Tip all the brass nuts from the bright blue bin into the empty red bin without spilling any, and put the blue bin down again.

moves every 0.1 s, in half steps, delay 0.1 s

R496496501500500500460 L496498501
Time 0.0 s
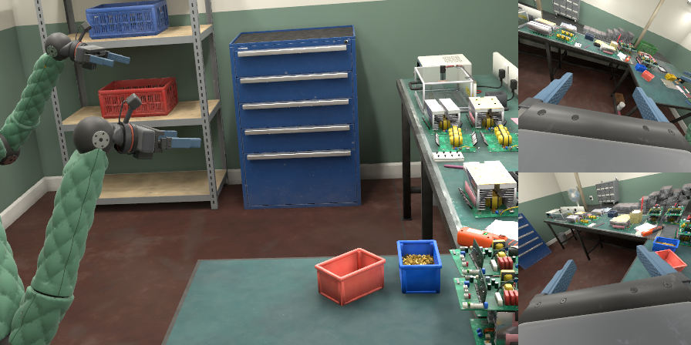C518 R452605634582523552554495416110e354701573 L385584800593526475477489403110e256661851

R506500499500502500460
R522504497498504502460
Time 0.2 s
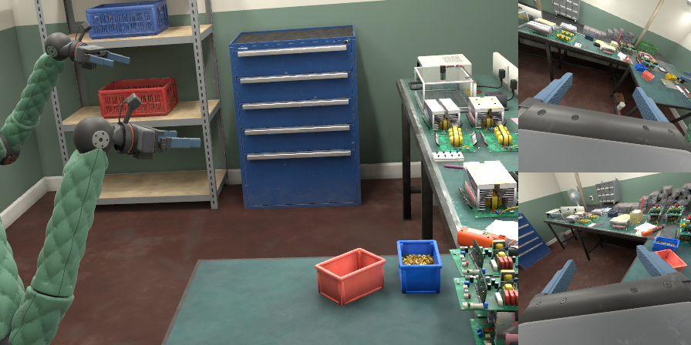C518 R452605634582523551554495416104e354701573 L385584800593526475477489403110e256661851

R545514493499506506460
R573522491498508510472
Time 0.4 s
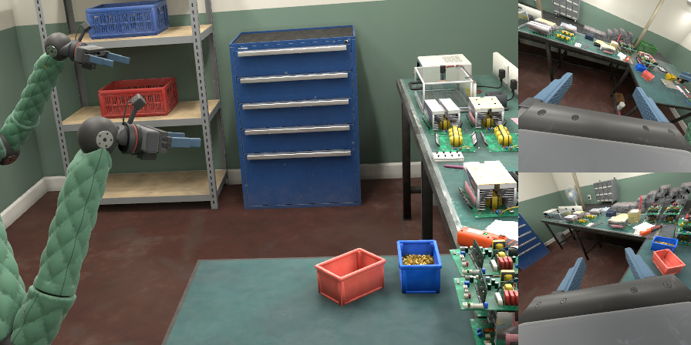C518 R455606633583525550552495415061e355701573 L385584800593526475477489403110e256661851

R591528488498512512500
R599532487496514515500
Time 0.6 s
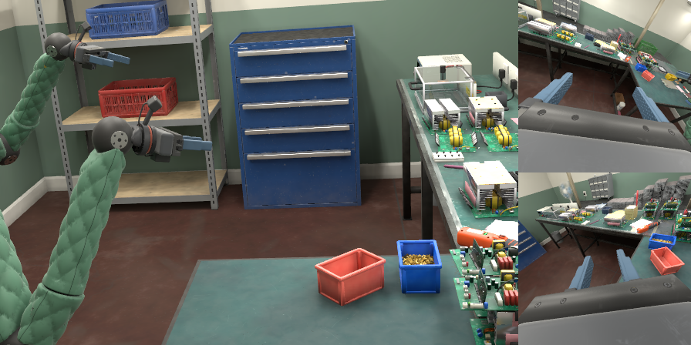C518 R464609632583529547550497413044e358699573 L385584800593527475477489403110e256661851

R603534486496514515500
R599530487498512512500 L496496501
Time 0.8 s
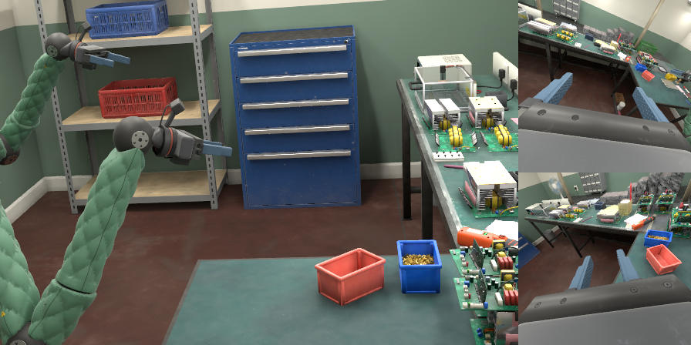C518 R476613631584534542546498411044e364696572 L385584800593527475477489403110e256661851

R601532486498512512500
R601534486496514513500
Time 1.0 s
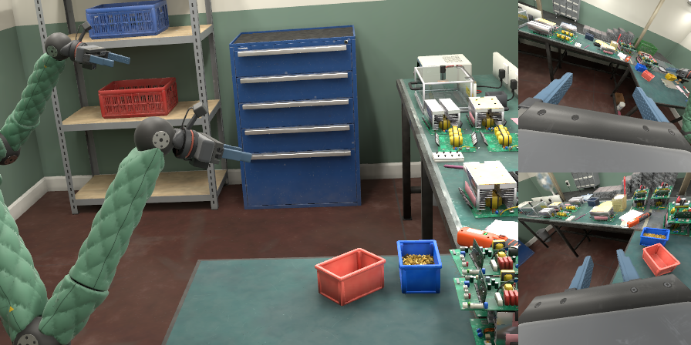C518 R487617630584538539542500409044e369694572 L385584800593527475477489403110e256660851

R601532486496514513500
R601532486496514513500
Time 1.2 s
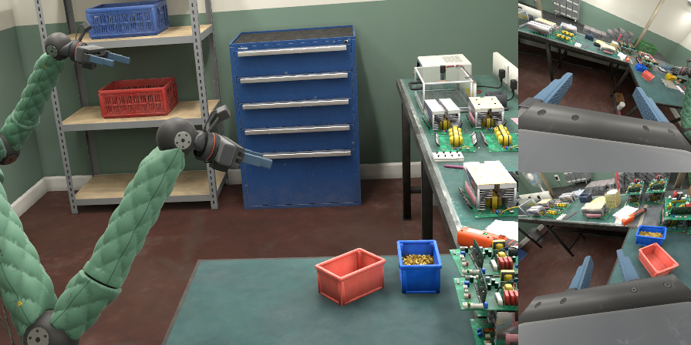C518 R498621628584543534537500407044e374690572 L385584800593527475477489403110e256660851

R599532487498514512500
R601534486498514512500
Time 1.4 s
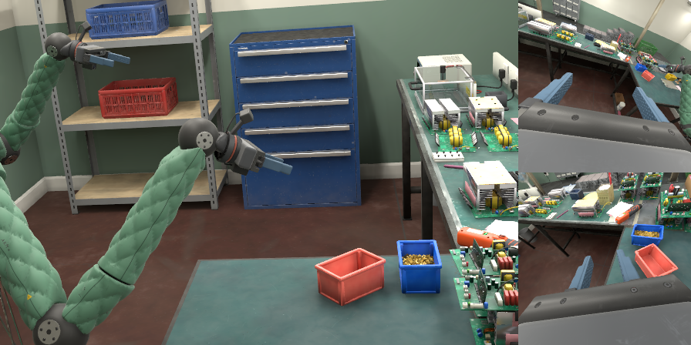C518 R509625627583548529533501406044e380687572 L385584800593527475477489403110e256660851

R599536487496512513500
R601536486496512513500
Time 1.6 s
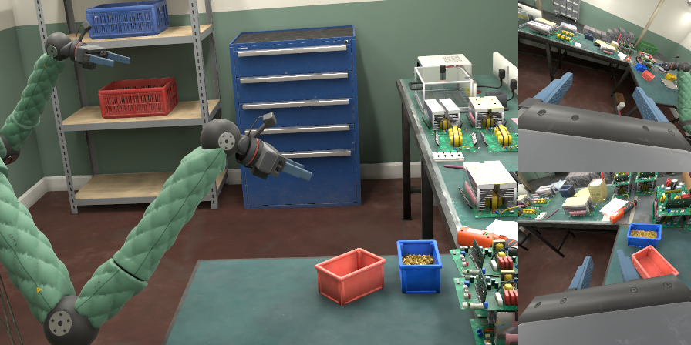C518 R520629626582552525528502404044e386683573 L385584800593527475477489403110e256660851

R599536487496514515500e564460524
R595536487496516515500e566460532
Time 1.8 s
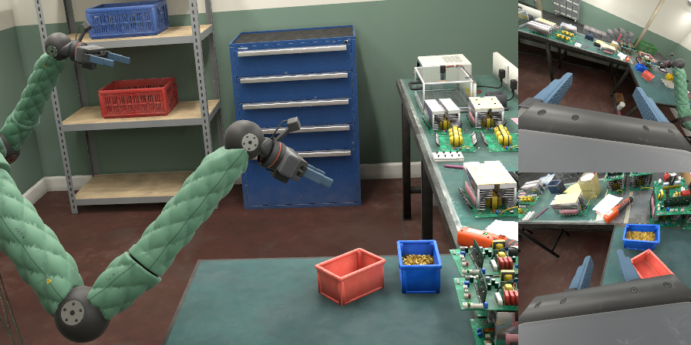C518 R531633624580556521524502403044e392678574 L385584800593527475477489403110e256660851

R595536487496516515500e566458534
R595540485496514515500e567456538
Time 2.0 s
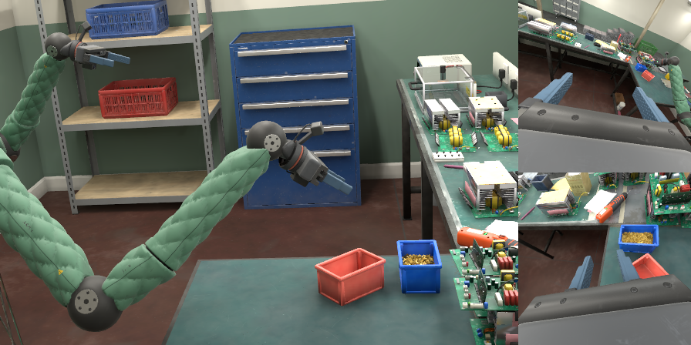C518 R542638623577562515518501402044e399674577 L385584800593527475477489403110e256660851

R595542487496516515500e568438522
R593544488497518517500e569420514
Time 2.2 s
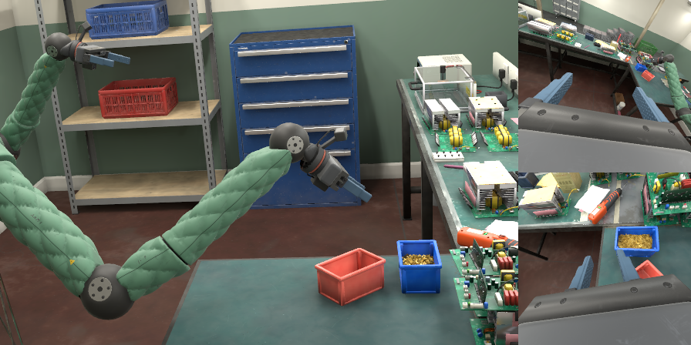C518 R553643622574566510513501401044e406669580 L385584800593527475477489403110e256660851

R585546487497518519500e569412514
R573546487497518519500e568414522
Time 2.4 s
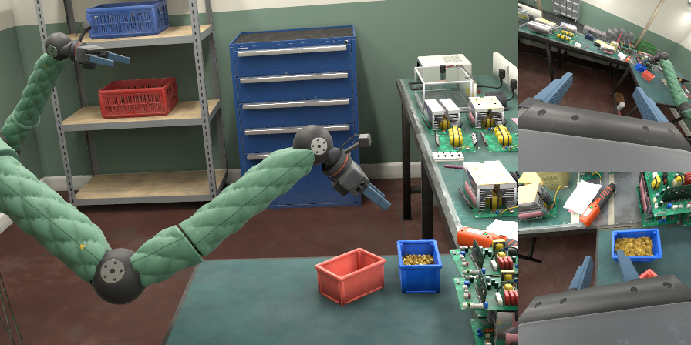C518 R563649621570571504506500400044e413661581 L385584800593527475477489403110e256660851

R563546486495520519500e563432543
R545544489495520519500e557450556
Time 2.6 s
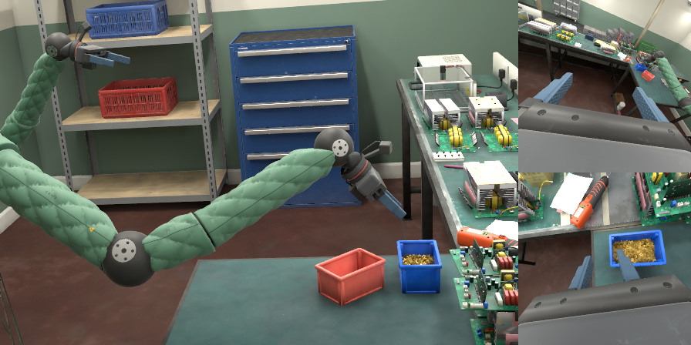C518 R571655619565576499499499400044e419652582 L385584800593527475477489403110e256660851

R527540494497518519500e547460553
R512524496498514512500e532468536
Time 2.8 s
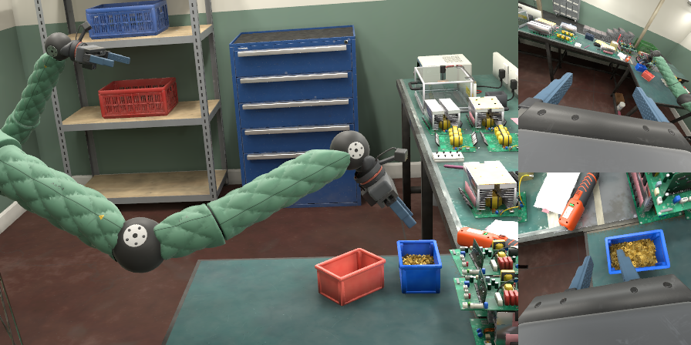C518 R576660618558581493492496400044e424646587 L385584800593527475477489403110e256660851

R500510498497508509500e520480525
Re511492519
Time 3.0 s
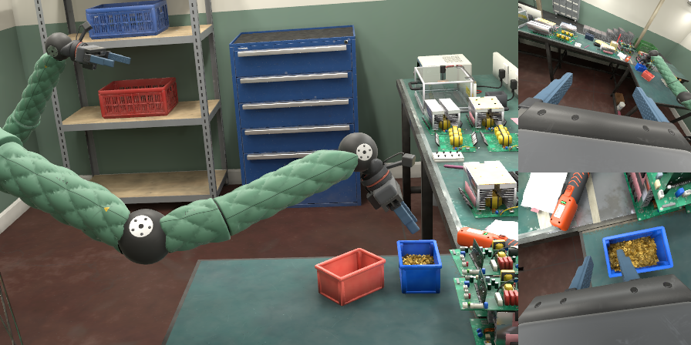C518 R577663618554583489488495401044e427643589 L385584800593527475477489403110e256660851

R496496501
hold
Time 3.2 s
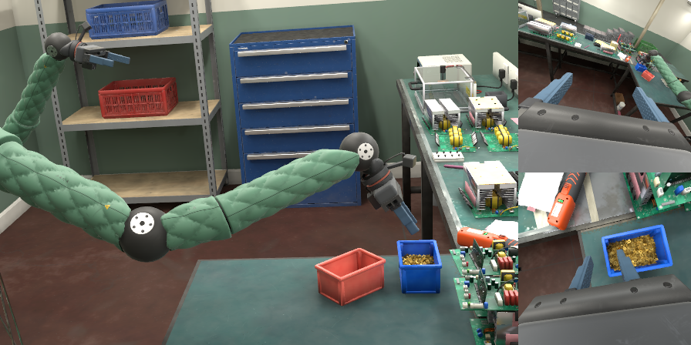C518 R577663618553584489487495401044e428642589 L385584800593527475477489403110e256660851

hold
hold
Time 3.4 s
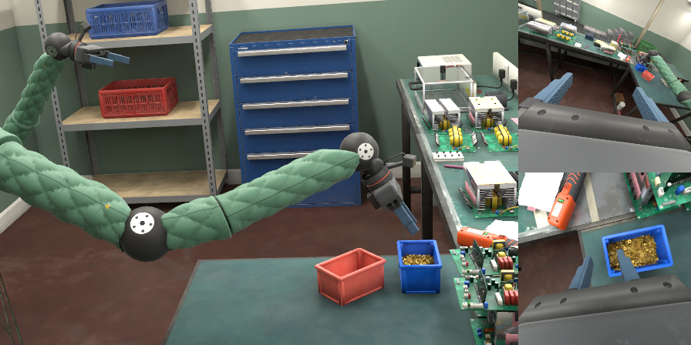C518 R577663618553584489487495401044e428642590 L385584800593527475477489403110e255660851

hold
R496494499
R493492497
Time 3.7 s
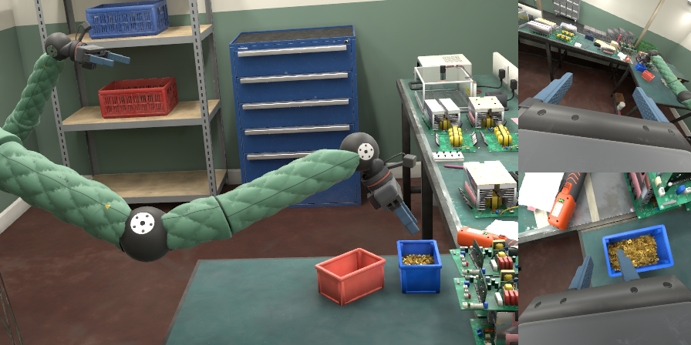C518 R577663618553584489487495401044e428642590 L385584800593527475477489403110e255660852

hold
hold
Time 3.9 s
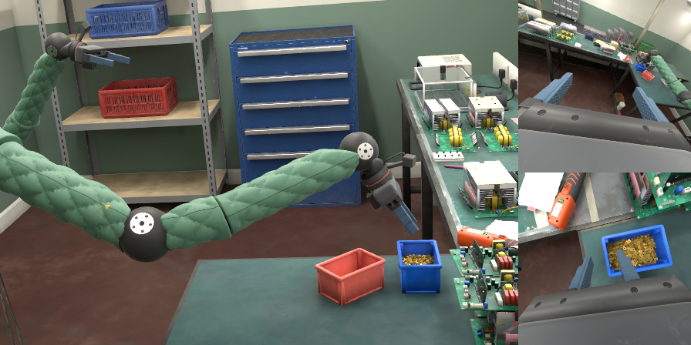C518 R576663618553584489487495401044e428642589 L385584800593527475477489403110e256660851

hold
R498504500
R498514498
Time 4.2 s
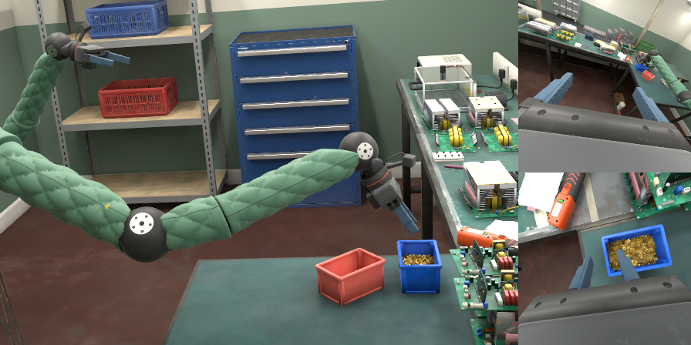C518 R576663618553584489487495401044e428642589 L385584800593527475477489403110e256660851

R497526496
R499532496
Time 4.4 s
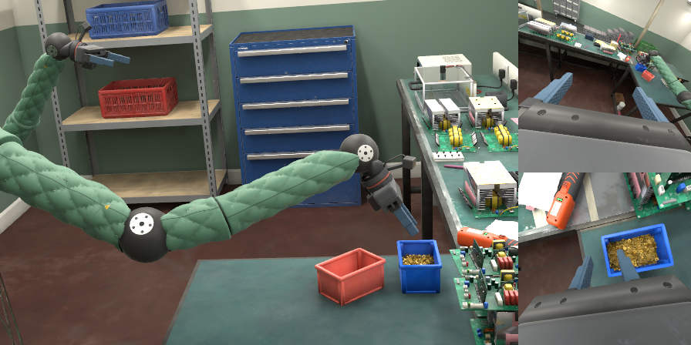C518 R576665618553584489487495401044e427642589 L385584800593527475477489403110e256660851

R503534495
R506530497
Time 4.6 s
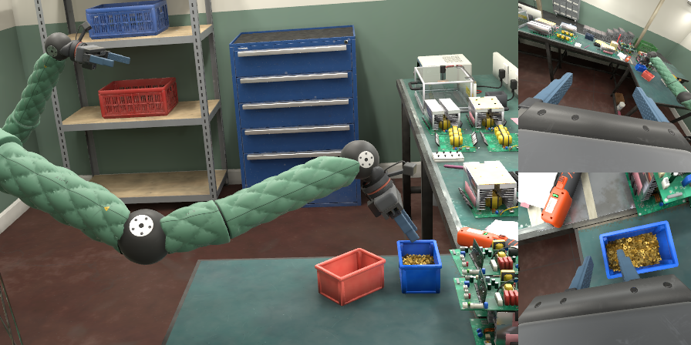C518 R577669617553584489487495401044e427643589 L385584800593527475477489403110e256660851

R506522497
R504514497e509496519
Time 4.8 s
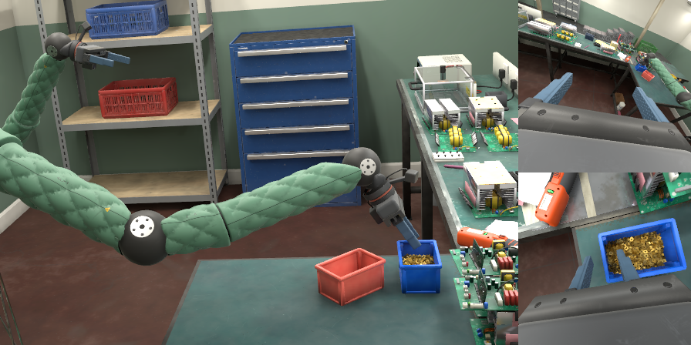C518 R578673617553584489487495401044e427644590 L385584800593527475477489403110e256660851

R502506498e510490513
R500500498e510488511
